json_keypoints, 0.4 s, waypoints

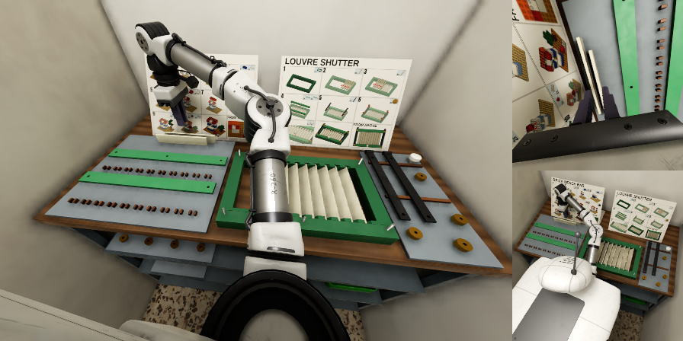R 717 385 932, 0 0 -100, -99 -11 0, 18. Base. Camera 249 18 1239, 68 16 -72, 22 -97 0
{"arm": {"points": [716.8, 385.3, 1051.8, 735.8, 387.0, 931.8, 698.1, 382.9, 931.8]}, "base": [0.0, 0.0, 0.000]}

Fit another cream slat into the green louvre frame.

{"arm": {"points": [743.6, 305.1, 1008.0, 760.3, 306.7, 888.1, 727.6, 302.9, 888.0]}, "base": [0.1, 0.0, 0.000]}
